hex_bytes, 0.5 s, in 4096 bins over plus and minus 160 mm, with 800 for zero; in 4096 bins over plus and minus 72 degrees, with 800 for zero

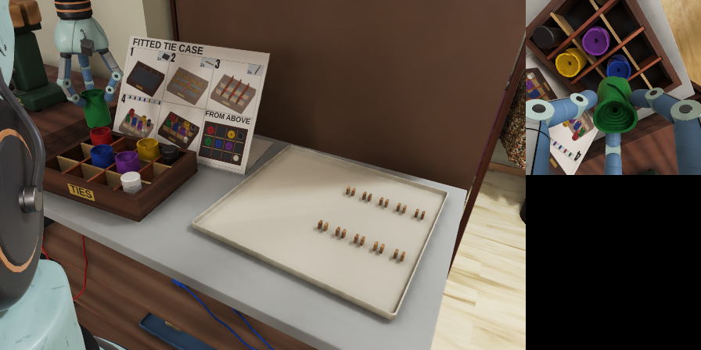R -338 294 764, 0 100 0, -100 0 2, 41, tips 0 -28 146, 25 15 147, -25 14 146. Base. Camera 488, 1 53 85, 100 -1 0

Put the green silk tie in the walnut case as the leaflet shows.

740AEFA678017F9610B93800800800800800800800800800800800800
